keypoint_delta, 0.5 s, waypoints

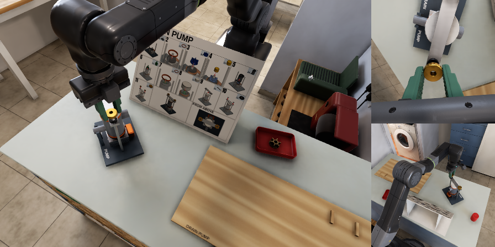R -152 428 342, 1 100 0, 71 0 71, 28. Base. Camera 646, 7 80 59, 100 -9 0

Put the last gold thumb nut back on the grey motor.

R499506500507499507494499495 B500500500
